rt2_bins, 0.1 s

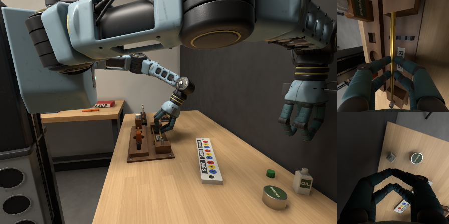R 566 -419 152, 0 0 -100, -100 -1 0, 0, tips 18 -7 129, 19 5 127, -19 6 127, -19 -5 128. L 370 20 54, -51 15 -85, 82 -23 -53, 2, tips 19 9 131, 19 -9 131, -19 -9 131, -19 8 131. Base. Camera 105 -625 309, 42 87 -25, 90 -43 -1

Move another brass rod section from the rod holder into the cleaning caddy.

0 128 128 128 128 128 128 249 128 127 128 128 129 128 128 129 128 128 127 128 128 129 126 127 129 128 255 128 128 128 128 128 128 128 128 128 128 128 128 128 128 128
